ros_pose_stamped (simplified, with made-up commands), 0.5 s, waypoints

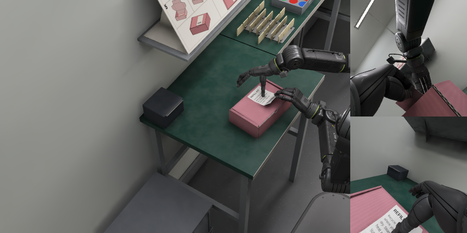R 533 -25 890, 9 45 -89, 95 23 21, 81, tips 13 -12 103, 18 89 104, 3 90 105, -11 90 102, -23 87 86. L 426 -54 899, 94 15 -29, -29 -2 -96, 0, tips 7 -34 104, 18 -41 104, 5 -45 109, -10 -58 102, -23 -59 92. Base. Camera -74 1103 2234, 43 -49 -76, -80 -60 -8
right_pose: {position: {x: 0.5326, y: -0.0255, z: 0.8903}, orientation: {x: -0.583, y: -0.777, z: -0.215, w: 0.103}}
right_gripper: {position: 0.0806}
right_thumb: {thumb_x: 0.0134, thumb_y: -0.0124, thumb_z: 0.1026}
right_index: {index_x: 0.0177, index_y: 0.0895, index_z: 0.1041}
right_middle: {middle_x: 0.0035, middle_y: 0.0896, middle_z: 0.1050}
right_ring: {ring_x: -0.0105, ring_y: 0.0901, ring_z: 0.1025}
right_little: {little_x: -0.0234, little_y: 0.0868, little_z: 0.0864}
left_pose: {position: {x: 0.4255, y: -0.0540, z: 0.8988}, orientation: {x: -0.605, y: 0.530, z: -0.380, w: 0.458}}
left_gripper: {position: 0.0000}
left_thumb: {thumb_x: 0.0075, thumb_y: -0.0337, thumb_z: 0.1044}
left_index: {index_x: 0.0179, index_y: -0.0413, index_z: 0.1039}
left_middle: {middle_x: 0.0047, middle_y: -0.0450, middle_z: 0.1094}
left_ring: {ring_x: -0.0101, ring_y: -0.0575, ring_z: 0.1024}
left_little: {little_x: -0.0233, little_y: -0.0589, little_z: 0.0917}
base: {forward: 0.0000, left: 0.0000, turn_left: 0.000}

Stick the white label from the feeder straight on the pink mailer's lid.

right_pose: {position: {x: 0.5323, y: -0.0249, z: 0.8812}, orientation: {x: -0.583, y: -0.777, z: -0.214, w: 0.103}}
right_gripper: {position: 0.0753}
right_thumb: {thumb_x: 0.0110, thumb_y: -0.0085, thumb_z: 0.1033}
right_index: {index_x: 0.0177, index_y: 0.0896, index_z: 0.1043}
right_middle: {middle_x: 0.0035, middle_y: 0.0890, middle_z: 0.1049}
right_ring: {ring_x: -0.0105, ring_y: 0.0899, ring_z: 0.1022}
right_little: {little_x: -0.0237, little_y: 0.0877, little_z: 0.0855}
left_pose: {position: {x: 0.4257, y: -0.0542, z: 0.8990}, orientation: {x: -0.605, y: 0.530, z: -0.380, w: 0.458}}
left_thumb: {thumb_x: 0.0094, thumb_y: -0.0383, thumb_z: 0.1030}
left_index: {index_x: 0.0174, index_y: -0.0380, index_z: 0.1025}
left_middle: {middle_x: 0.0046, middle_y: -0.0421, middle_z: 0.1082}
left_ring: {ring_x: -0.0101, ring_y: -0.0574, ring_z: 0.1024}
left_little: {little_x: -0.0232, little_y: -0.0588, little_z: 0.0917}
base: {forward: 0.0000, left: -0.0001, turn_left: 0.000}
